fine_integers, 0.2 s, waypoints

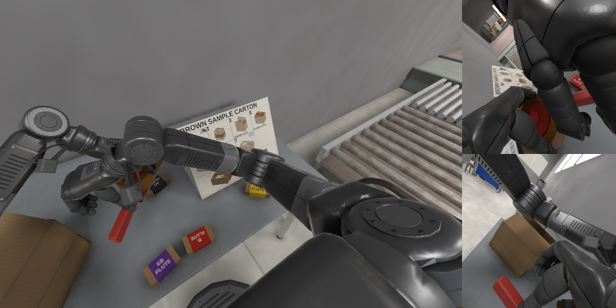R 391 114 284, 9 28 -96, 23 93 30, 64, tips 29 -29 115, 21 50 123, 4 50 122, -12 50 118, -32 53 107. L 498 30 232, 0 0 -100, 26 97 0, 96, tips 15 12 123, 22 -107 124, 4 -105 126, -13 -103 122, -28 -101 104. Base. Head -32 46. Camera 68 -42 670, 58 -37 -73, -53 -85 1
39148,11445,28372,3696,30310,4540,6418,2903,-2916,11530,2104,5005,12255,393,4999,12155,-1189,4983,11846,-3248,5271,10687,49789,3033,23179,4122,31137,46,9600,1548,1245,12291,2178,-10696,12354,367,-10544,12565,-1279,-10342,12201,-2808,-10119,10400,0,0,0,-5601,8034

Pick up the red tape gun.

39272,11034,19259,3694,30312,4527,6413,2884,-2940,11519,2103,4989,12248,394,4985,12145,-1186,4969,11838,-3485,5058,10638,49774,3033,23312,4159,31129,38,8770,1528,-2713,12671,2031,-8508,12802,465,-9220,12675,-1201,-9547,12316,-2807,-10136,10441,-2,5,1,-5576,8028
